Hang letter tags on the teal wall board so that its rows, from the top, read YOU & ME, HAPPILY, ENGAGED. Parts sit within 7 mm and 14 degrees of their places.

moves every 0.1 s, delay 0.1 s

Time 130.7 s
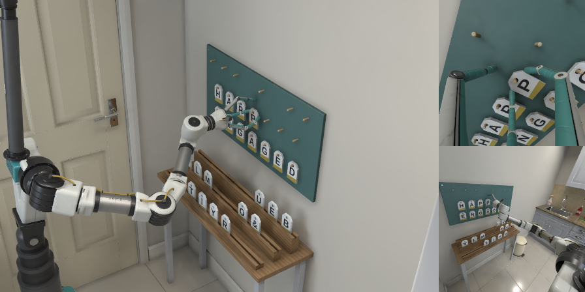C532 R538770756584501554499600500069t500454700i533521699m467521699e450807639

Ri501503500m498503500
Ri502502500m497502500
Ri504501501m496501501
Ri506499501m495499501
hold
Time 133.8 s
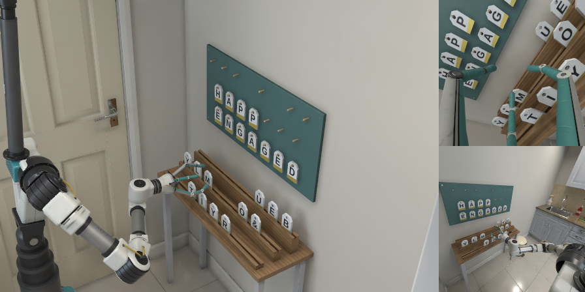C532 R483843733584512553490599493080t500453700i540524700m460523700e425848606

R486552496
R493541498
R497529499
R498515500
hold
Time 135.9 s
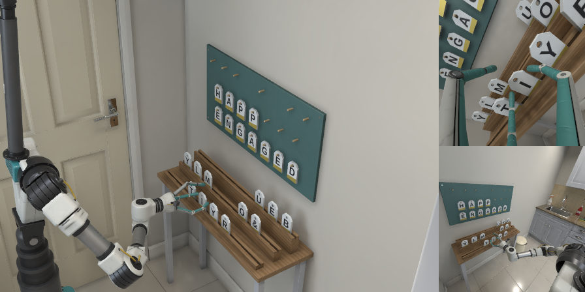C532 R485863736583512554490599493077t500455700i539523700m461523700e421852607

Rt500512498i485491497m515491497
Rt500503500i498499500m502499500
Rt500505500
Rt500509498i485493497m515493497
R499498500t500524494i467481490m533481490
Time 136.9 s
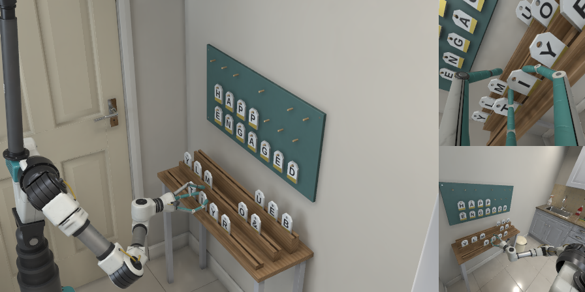C532 R486863736583512554490599493062t500463700i534517700m467517700e421851607

Rt500502500i496505500
R499497500t500503499i496503499m504502500
R499493500i495501500
R499485501i495500500m505499500
R499472501i495498499
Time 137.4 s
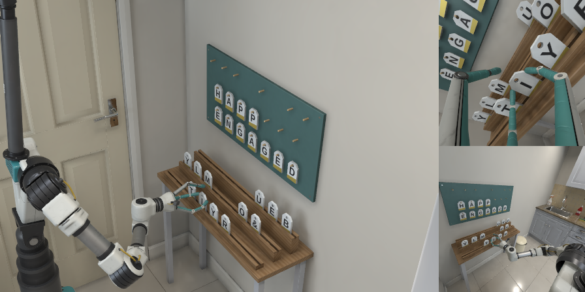C532 R486862735583512554490599493063t500465699i533522700m467522700e421851607

R498459501i494497499m506497499
R499446500i494496498
R499438500i494496498m507496498
R501435500i493496498
R504434500501500499500m507497498
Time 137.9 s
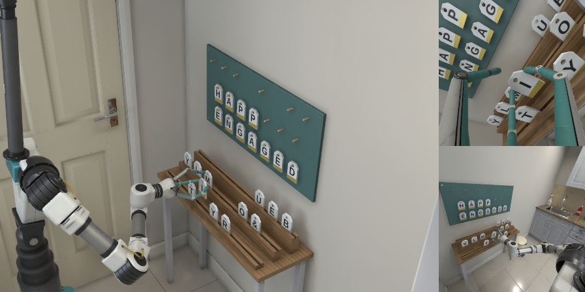C532 R486839735583513554489599493060t500465699i533518699m468519700e427846609

R512435499501501498500i492498499m508497499
R520438498502501497500e522474503
R528441496502500497500e522472500
R534445495502500497500i491498499m509498498e520471497
R539449494502500497500
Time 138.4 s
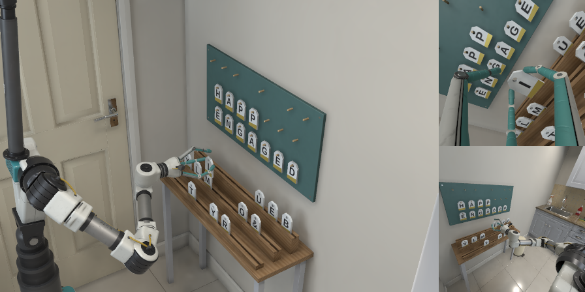C532 R494815735584509554492600495060t500465699i533518699m468517700e435837611

R543451494502500496500i490498499
R545453494502500496500m509499499
R546453494502500497500m510499499
R545453494502500497500i489498499
R545453494
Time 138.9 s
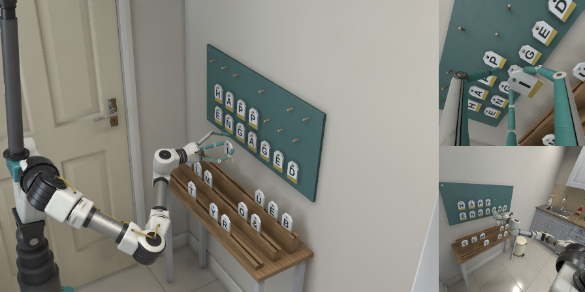C532 R516792732584503554497600499060t500465699i532518700m468518699e443823610

R545454495501500498500m511498499
R546454496i489498499
R546460500i488498498m512498498
R544465503m512498498
R536476507
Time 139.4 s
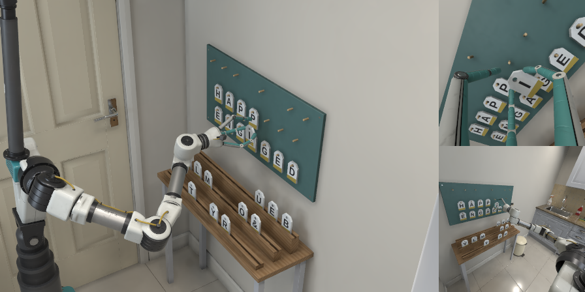C532 R535775730584501554499600500059t500465699i532518700m468518700e448813613

R527485508i487497498m513498498
R514493507
hold
hold
Ri486498497m514498497
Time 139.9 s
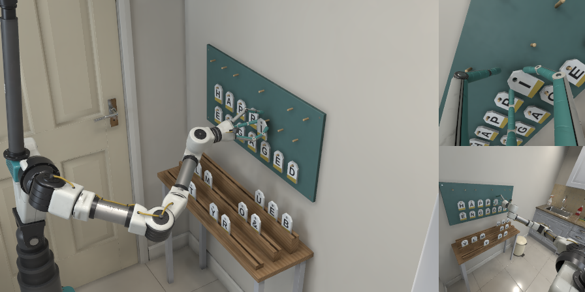C532 R544770733584501554499600500059t500465699i532518700m468518700e450808619

hold
R499499501t500497500i489499497m512500497
R502498503t500496500i489500498m511500498
R505498506t500497500i490500498m511501498
R509498509m510500498
R511498510
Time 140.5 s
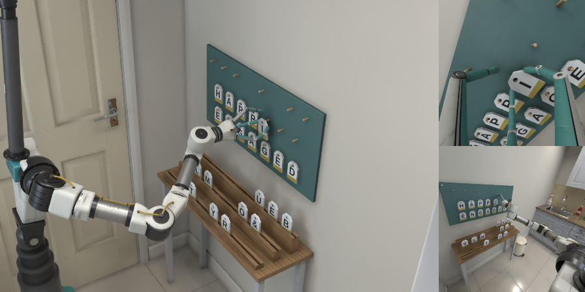C532 R546770734584501554499600500063t500461699i532519699m468520699e450807620

R511499509
R509500507m509499499
Ri490500498
Ri491500498m509499499
R499499501m509499499
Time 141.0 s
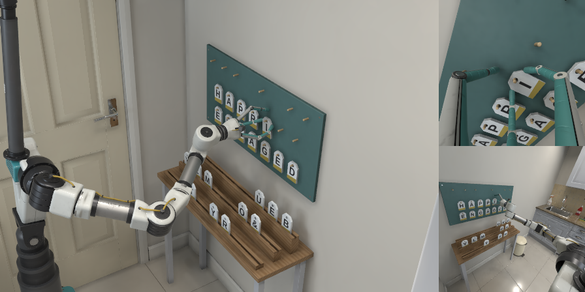C532 R550770737584501554499600500063t500461699i532519699m468519699e451806624

Ri491500499m508499499
hold
Rt500497500i494502499m505501499
Rt500492500i500505500m500504500
Ri502506500m498505500
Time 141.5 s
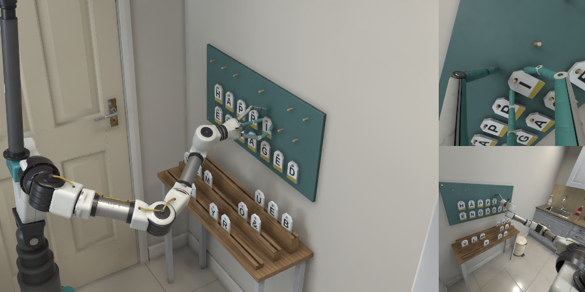C532 R550770737584501554499600500065t500459699i533519699m467519699e451806625

Ri503505500m497505500
Ri503503500m496503500
Ri505500500m495501500
Ri505499500m495499500
hold
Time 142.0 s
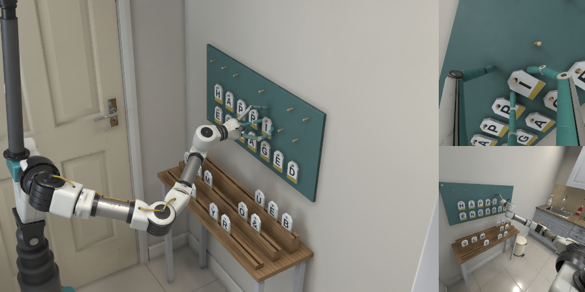C532 R550771737584501554499600500079t500453699i539524699m461524699e451807625

hold
hold
hold
R491498496
R483499491
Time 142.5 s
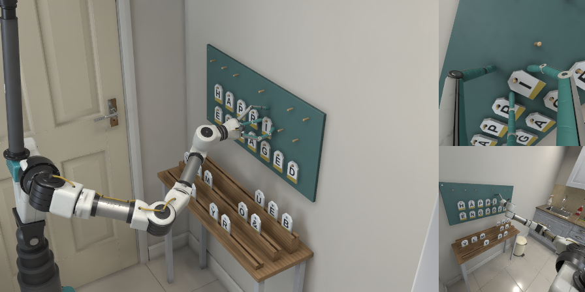C532 R550770737584501554499600500080t500453699i540524699m460523699e451807624

R474500486
R468503487
R462512496
R458522508
R456532520
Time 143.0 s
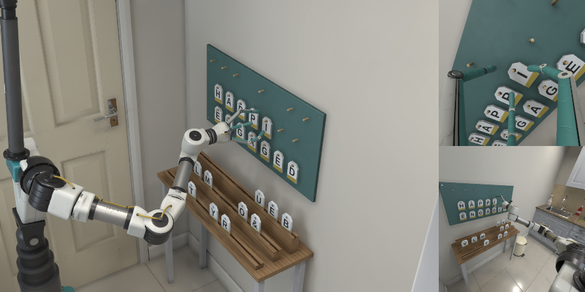C532 R536774733584501554499600500080t500453699i540524699m460523699e449811617

R455538528
R455540532499500501500
R456541534499500502500
R456541534498500502500
R456542534498500502500
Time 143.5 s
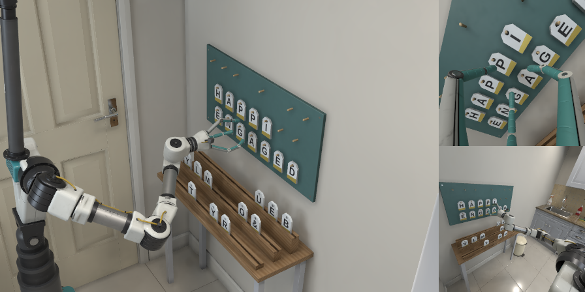C532 R519791745584503554497600499080t500453699i540524699m460523699e446821623

R456542534498500503500
R457541534498500503500
R457542534498500503500
R457541534498500503500
R457542534
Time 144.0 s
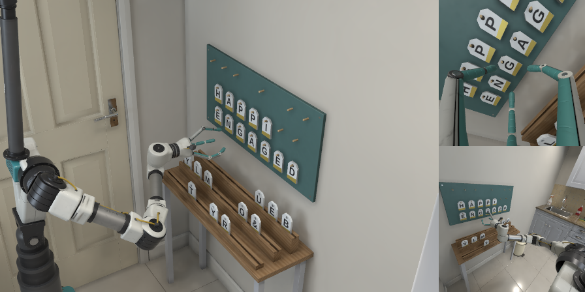C532 R499812761584509554493600495080t500453699i540524699m460523699e438834637

R457541534498500502500
R457543533498500502500
R457543533
R459546531
R464549528
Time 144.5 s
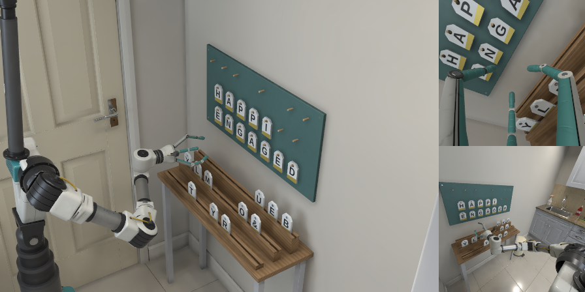C532 R481832776584512553490599493080t500453699i540524699m460523699e428843650

R472551521
R481550514
R490541507
R495531503
R498516501
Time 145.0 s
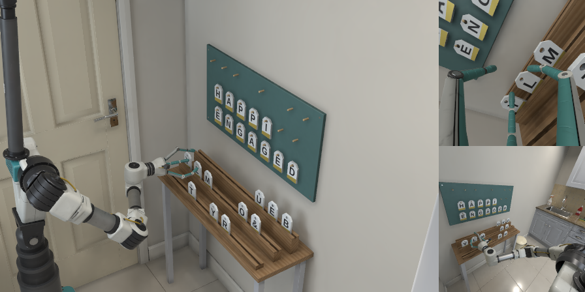C532 R473852782584512553490599493080t500453699i540524699m460523699e420850654

R499507500500500501500
hold
hold
hold
R506501505
R513503509
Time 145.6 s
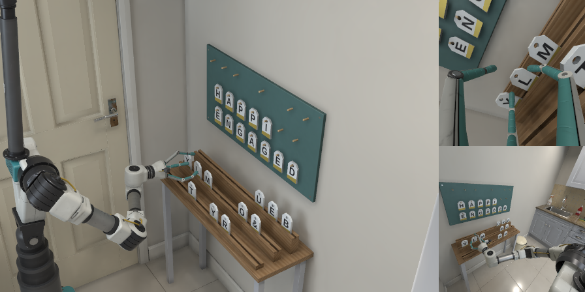C532 R473854782584512553489599494080t500453699i540524699m460523699e419850654

R517504511
R514503509
R508501505
hold
hold
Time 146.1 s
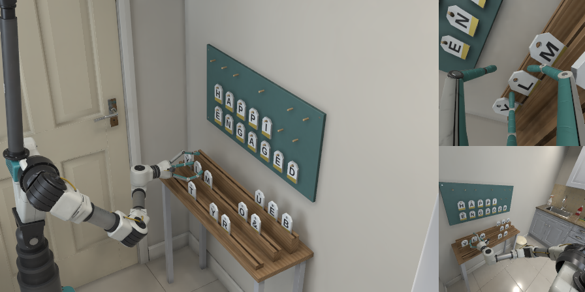C532 R479856786584512553489599494080t500453699i540524699m460523699e420849657

R499499501
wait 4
Rt500506500i496497500m505497500
Rt500511500i491494500m510494500
Rt500505500i493495500m507496500
Rt500518496i476486495m523486495
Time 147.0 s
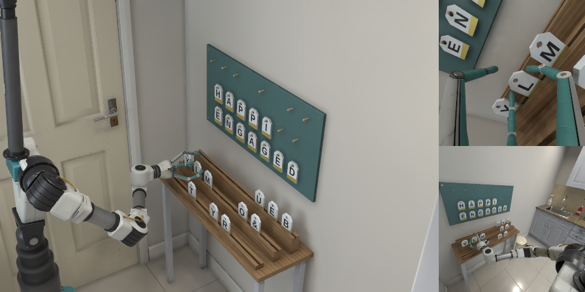C532 R479856786584512553489599494065t500462699i534520699m466519699e420849658

Rt500532491i459477486m540477486
Rt500534489i455476482m545476482
Rt500485505i500507502m500507502
Rt500477507i501508502m499509502
R499495500t500475506i501509502m499510502
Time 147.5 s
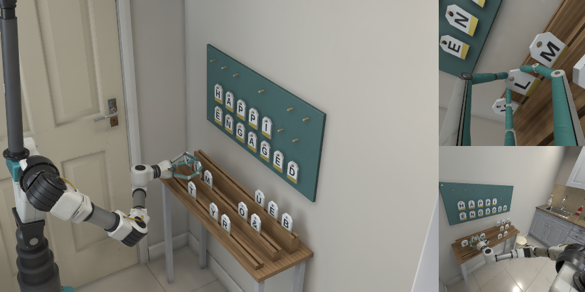C532 R479856786584512553489599493049t500475697i532512699m467511699e420849657

R498488500t500494501i498507501m503508501
R498475500t500503499i497505500m504505500
R499462500i496503500
R500448500m504499499
R501439498i495498499m505498499
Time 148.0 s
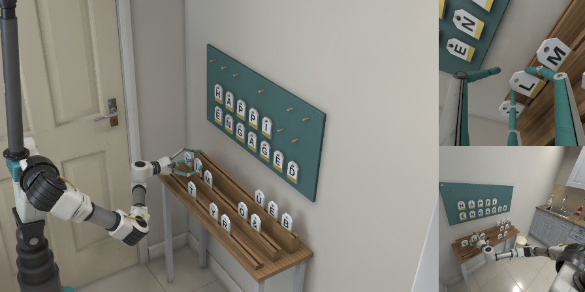C532 R479849786584512553489599494064t500464700i533522701m467523701e421847658

R506434493i495497499m505497499e520479501
R512436485500500499500i494496499m505497499
R522441476i494496499m506496499
R529449468501500498500i493496498
R535456462m507496498
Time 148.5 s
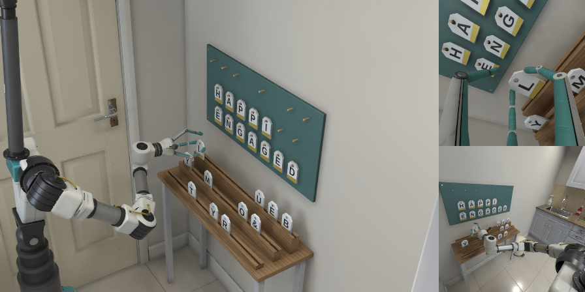C532 R483822781584512553490599493062t500464699i533520700m467520700e429839657

R538462458501500498500i493497498
R540466456502500497500m508497499
R541467455502500497500i492498499m508498499
R541469455502500497500
R540469456501500497500m509498499
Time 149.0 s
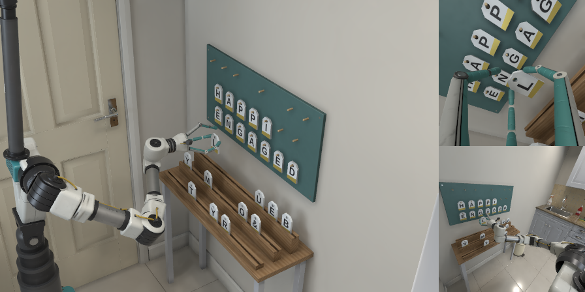C532 R500806763584508554493600496060t500464699i532518699m467517700e439832640

R540469456502500497500i491498499
R541468455502500497500m510498499
R541468455502500497500i490498499
R541468455
R541469456501500498500m510499498
